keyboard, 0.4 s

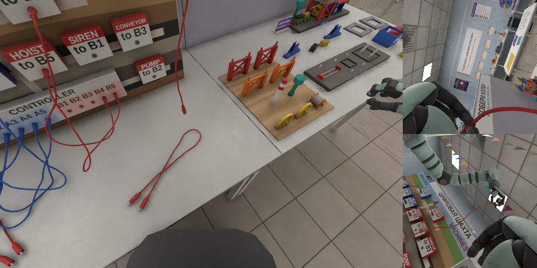R 307 240 230, -67 50 54, -61 -79 -3, 7, tips 15 26 91, 15 53 92, 5 36 62. L -60 -114 372, 12 75 65, -76 49 -43, 0, tips 14 -33 90, 16 -46 91, 6 -38 53. Base. Head 0 46. Camera 501, 0 85 52, 100 0 0

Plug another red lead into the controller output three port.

L> d5 r1 thumb 0 6 4 index -1 -5 3
